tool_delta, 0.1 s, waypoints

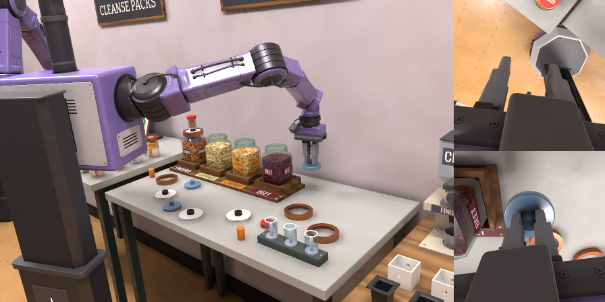R 242 471 1298, 0 100 1, 83 0 -56, 17. L -634 330 1508, 0 100 0, 94 0 -34, 46. Base. Camera 593, -3 30 95, 100 9 0

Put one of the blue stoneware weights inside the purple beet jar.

R501482440499499500493 L501500500500500500500 B501500500
